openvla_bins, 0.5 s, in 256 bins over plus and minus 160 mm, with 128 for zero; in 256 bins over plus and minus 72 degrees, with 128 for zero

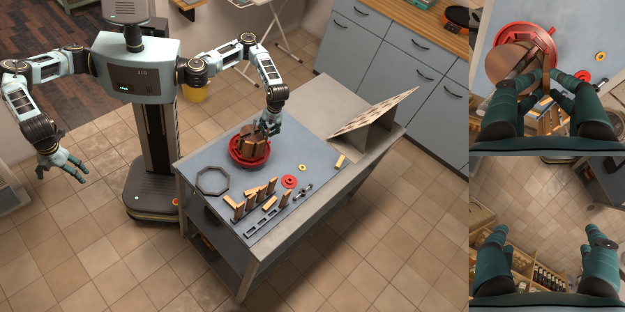R -554 57 1077, -9 59 80, 99 10 4, 112, tips 19 -66 131, 19 66 131, -19 66 131, -19 -66 131. L 148 -110 1444, -9 60 80, 96 25 -8, 6, tips 19 10 131, 19 -13 131, -19 -11 131, -19 11 131. Base. Camera 1285, 9 -60 -80

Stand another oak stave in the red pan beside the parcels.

128 128 128 128 128 128 255 128 128 128 128 128 128 128 128 128 128 128 128 127 132 133 129 128 128 0 128 128 128 128 128 128 128 128 128 128 128 128 128 128 128
